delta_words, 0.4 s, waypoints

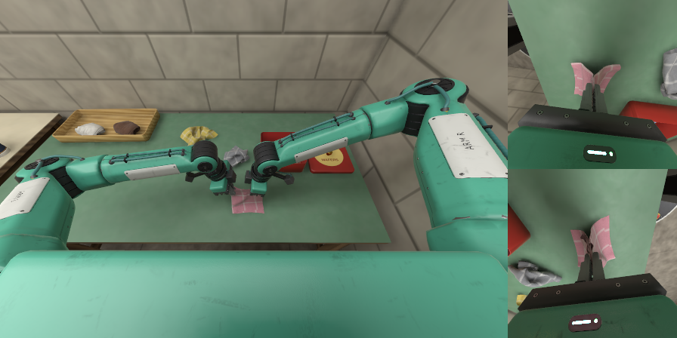R -1 570 302, -19 98 2, -6 1 -100, 3. L -81 571 304, 27 96 -2, 4 0 100, 3. Base. Head 0 54. Camera 662, 0 81 58, 100 0 0

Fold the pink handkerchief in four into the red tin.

R right 13 up 55 away 13 ccw 2 tipright 1 close 2 L right 11 up 54 away 11 ccw 2 tipright 1 close 3 B500500500
